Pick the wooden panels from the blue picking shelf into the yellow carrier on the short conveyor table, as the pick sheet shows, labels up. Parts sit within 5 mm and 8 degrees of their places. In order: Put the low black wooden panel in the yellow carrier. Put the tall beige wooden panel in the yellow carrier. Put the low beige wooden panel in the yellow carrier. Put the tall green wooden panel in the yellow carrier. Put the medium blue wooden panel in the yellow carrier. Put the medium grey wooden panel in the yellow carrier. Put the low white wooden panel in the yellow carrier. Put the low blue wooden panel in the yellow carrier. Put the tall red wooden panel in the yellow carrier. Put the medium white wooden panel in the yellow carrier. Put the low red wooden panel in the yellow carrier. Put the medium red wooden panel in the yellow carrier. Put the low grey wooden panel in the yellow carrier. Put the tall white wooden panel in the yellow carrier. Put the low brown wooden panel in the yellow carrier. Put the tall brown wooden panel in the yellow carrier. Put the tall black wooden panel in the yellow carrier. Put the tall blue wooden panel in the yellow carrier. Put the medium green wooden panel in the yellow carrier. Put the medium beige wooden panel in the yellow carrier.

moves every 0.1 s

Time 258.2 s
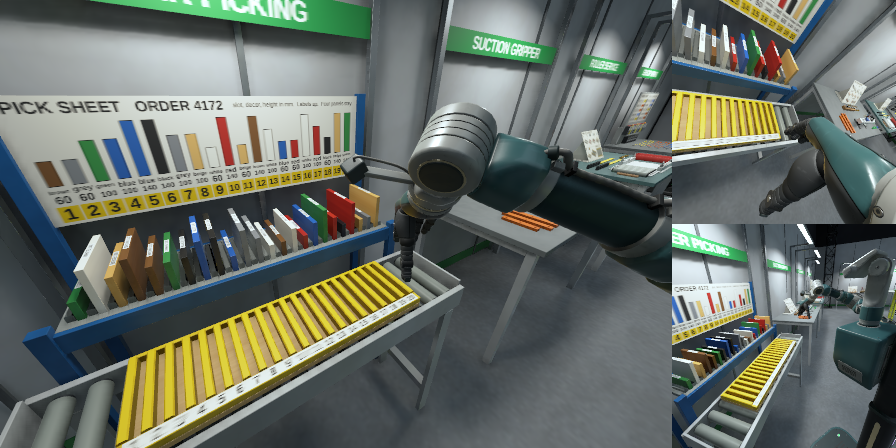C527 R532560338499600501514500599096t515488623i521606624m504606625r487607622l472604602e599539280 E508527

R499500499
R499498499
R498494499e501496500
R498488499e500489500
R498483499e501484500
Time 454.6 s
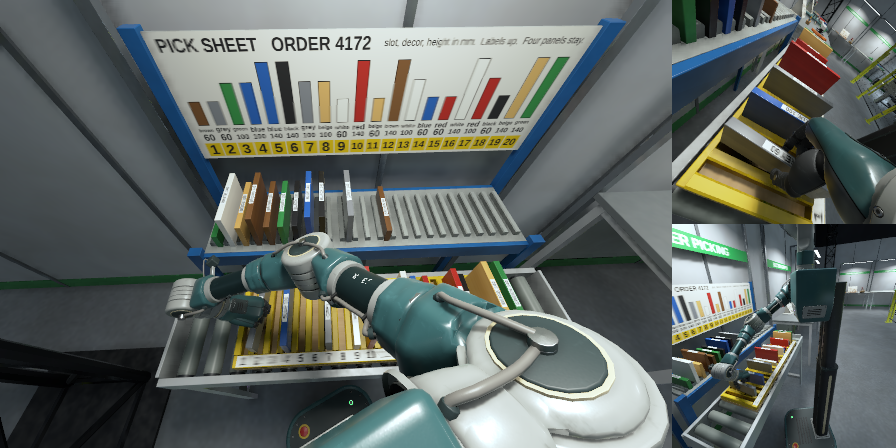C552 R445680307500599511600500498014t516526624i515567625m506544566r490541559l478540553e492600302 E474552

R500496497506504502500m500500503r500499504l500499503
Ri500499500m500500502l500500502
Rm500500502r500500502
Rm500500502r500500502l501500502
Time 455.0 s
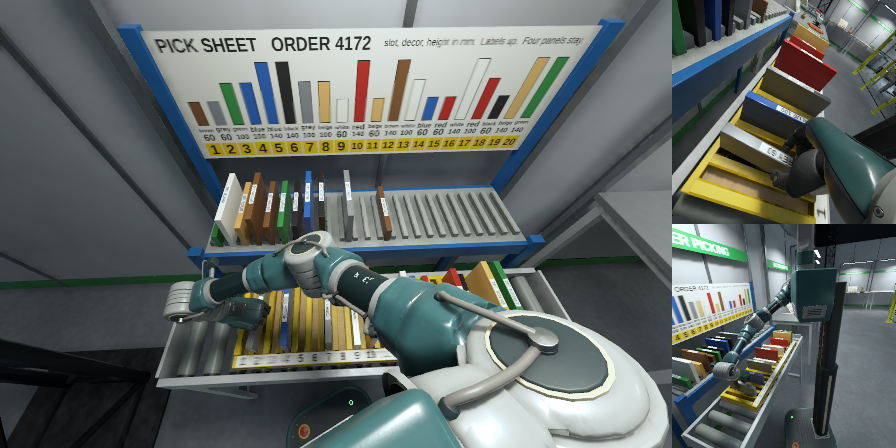C552 R445679307499599516600502494015t515526624i515568625m506544570r490540564l478539557e493600303 E474552

Rm500500502r500500502
Rt499504500i500496500m500500504r500500502l501500503
Rm500500504r500500502
Rt500504500i500496500
Rt500504500i500496500
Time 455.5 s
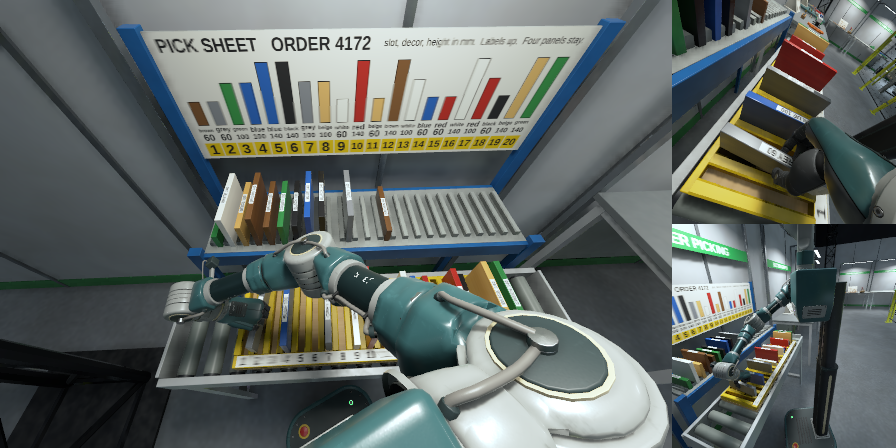C552 R445679307499599516600502494009t515530624i515564625m506543574r490540566l479539559e493600303 E474552

Ri500496500
Rt500503500i500496500
Rt500499500i500499500
Rt501513496i502486495m500500499r500500499l500500499
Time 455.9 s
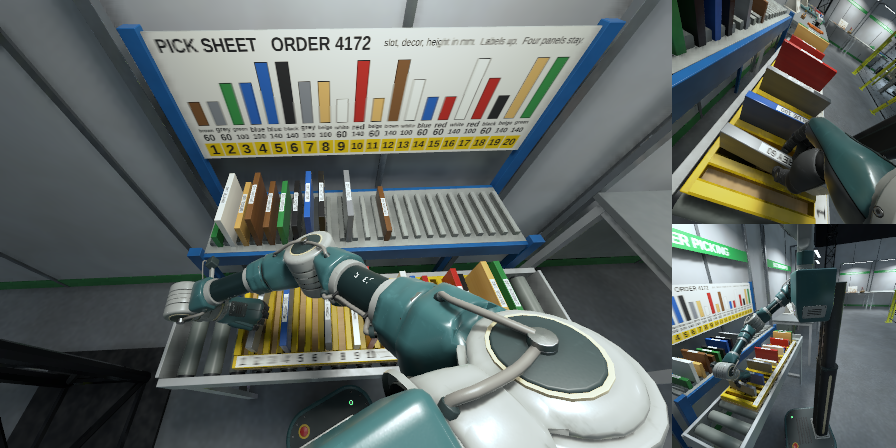C552 R445679307499599516600502494007t515531624i515562626m506543574r490540566l479539559e493600303 E474552

Rt503528488i505472487m500500497r500500497l500500497
Rt505538481i508464480
R500497499m500500497r500500497
R500493499m500500497r500500497l501501498
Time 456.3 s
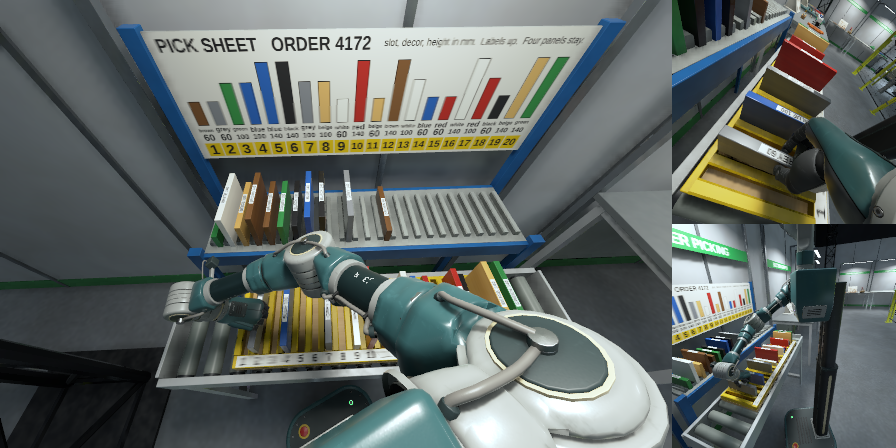C552 R445678307499599516600502494003t514534623i516560625m506544571r490540563l479539557e493600303 E474552

R501490498499498500500m500500497l501501498
R502491496496496499500m500500497r500500497l501501498
R502493495494494499500m500500497r500500497l500500498
R501495495494494499500
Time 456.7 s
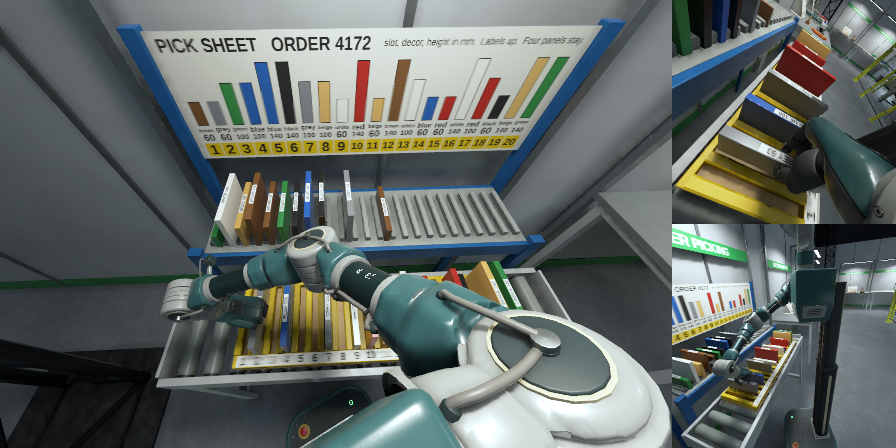C552 R446675306499599510600501500003t514534623i516560625m507544567r490540560l479540554e494599305 E474552

R501496495495495500500m500500497r500501497l500500498
R501497496497497500500
R500503498498498500500m500500497l500501498
R500512499
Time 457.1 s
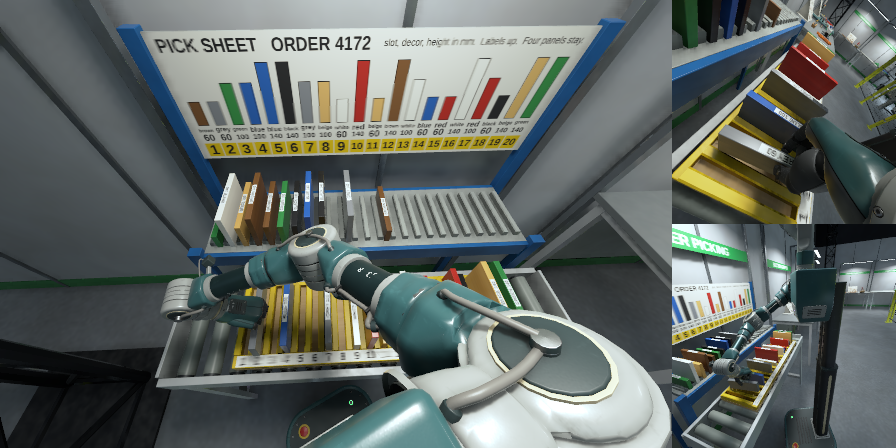C552 R446676305499600506600501504003t514534623i516560625m507544564r490541557l478541552e495599305 E474552

R500514498t506535482m500501498r500501499
R500508498
R500502499
Rr499501499
hold
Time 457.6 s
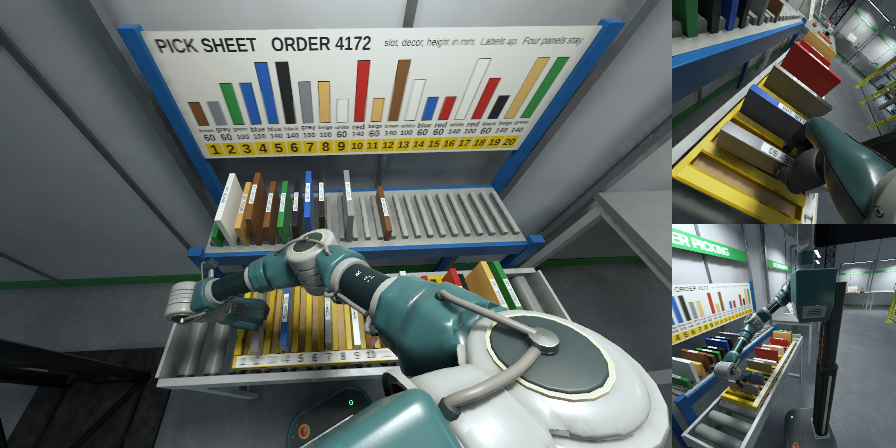C552 R446679305499600506600501504003t515534623i516560625m507545563r490542556l478541551e494600304 E474552

hold
R501499501500502500500
R501499503500503500500
R501500505
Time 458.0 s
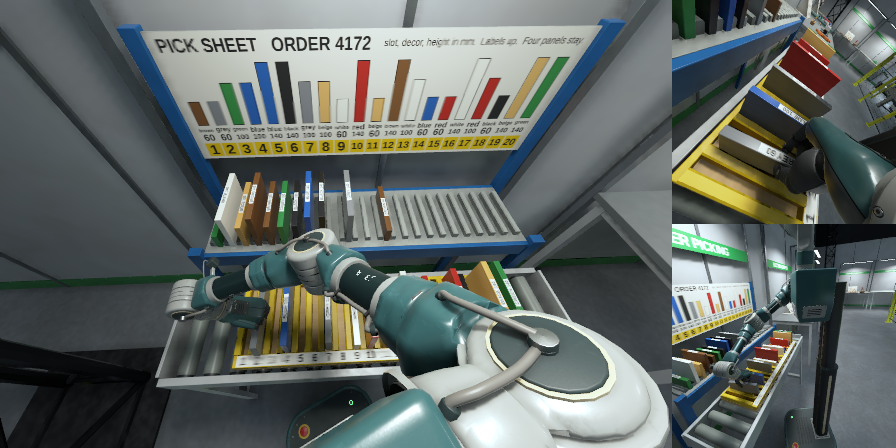C552 R446679306499600506600501502003t515534623i516560625m507545563r490542556l478541551e494600304 E474552

R500501504
R500503502
R500504500
hold
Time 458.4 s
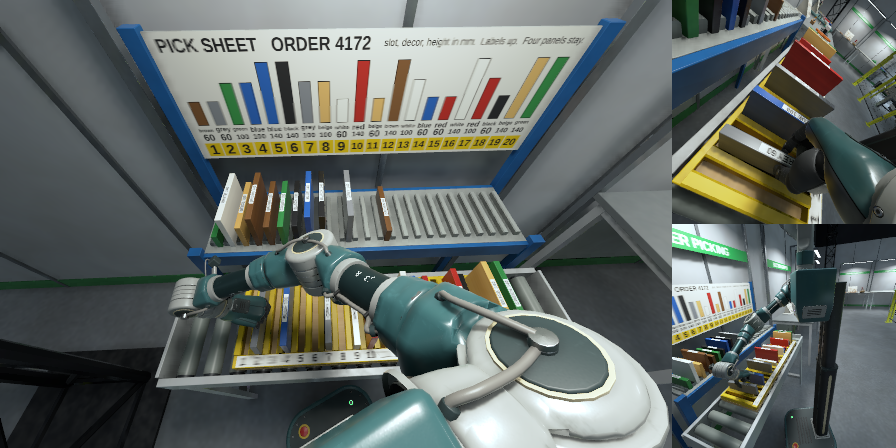C552 R446680307499600506600501502003t515534623i516560625m507545563r490542556l478541551e494600303 E474552

hold
hold
R499503499500500499500
R498506500500500498500
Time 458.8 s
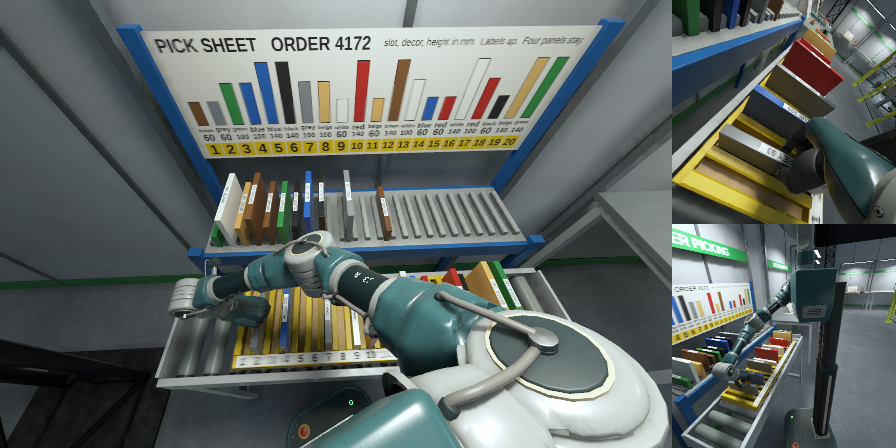C552 R446681307500600506600500502003t515534623i516560625m507545563r490542556l478541551e493600303 E474552

R498506504
R499504508
R500503505502500500500
R501504500504500500500
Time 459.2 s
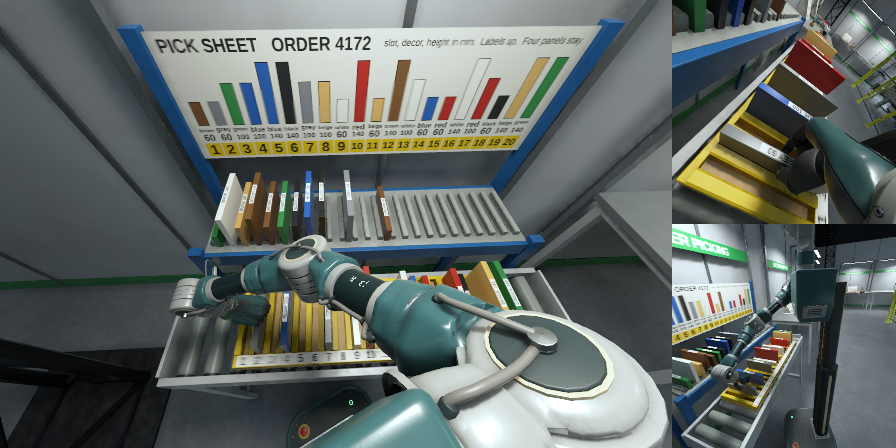C552 R445683308501600507600499502003t514534623i516560625m507545563r490542556l478541551e491601301 E474552

R501507497505500500500e500507493
R501508495505500500500e501509492
R501506495
hold
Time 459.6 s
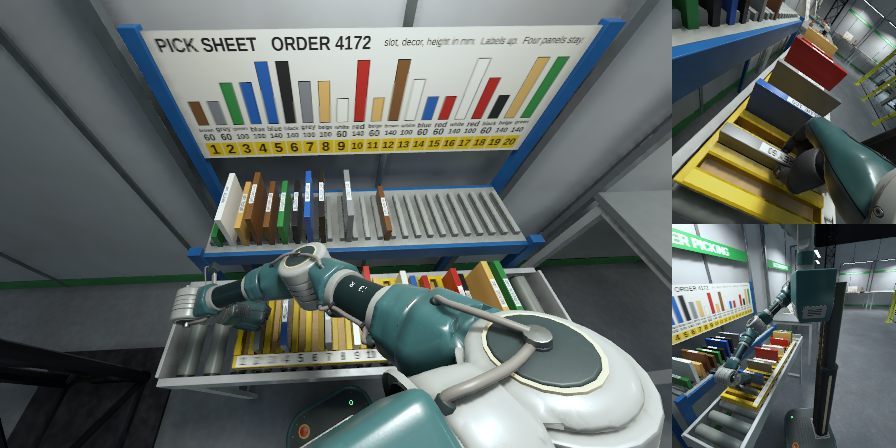C552 R445686307501599512600499502003t515534623i516560625m507545563r490542556l478541551e491603298 E474552

hold
Rt503519493i503481493
Rt499500500i500499500
Rt500499500i500501500
Rt500498500i500501500
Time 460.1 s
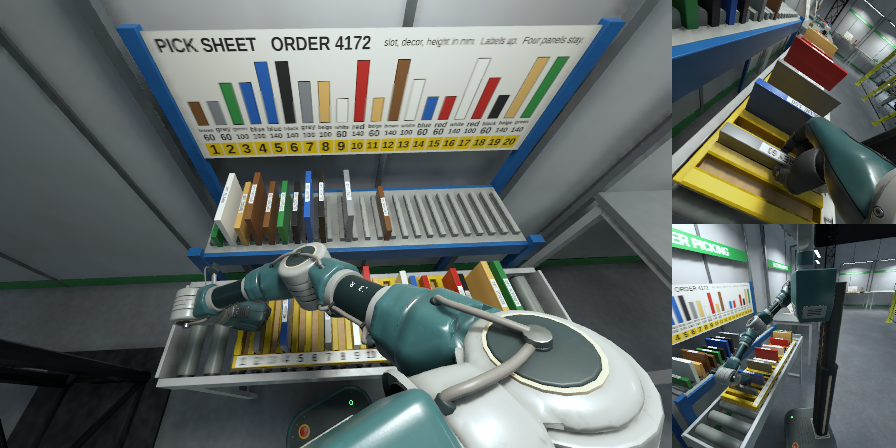C552 R445686307501599512600499502007t515532624i515562625m507545563r490542556l478541551e491603298 E474552

Rt500499500i500501500
Rt500498500i500502500
Rt500494500i500505500m500499504r500500503l500500502
Ri500505500r500499504l500499503
Rt501496501i500503500m500499508r501497504l501498506
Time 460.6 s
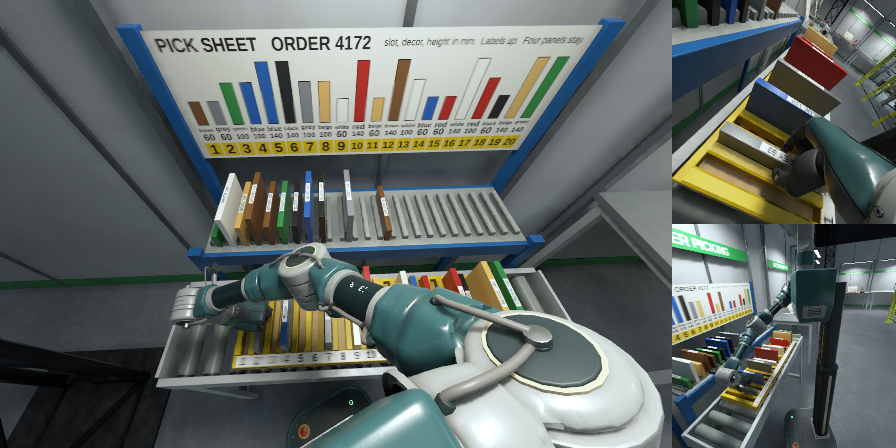C552 R445686307501599512600499502013t515527624i515567625m507544566r490542558l478541553e491603298 E474552

Rm500499507r500500504
Rm500500506r500500504l500500503
Rt500501500m500500502r500500504l500500502
R500492499m499500502r500499503l500500502
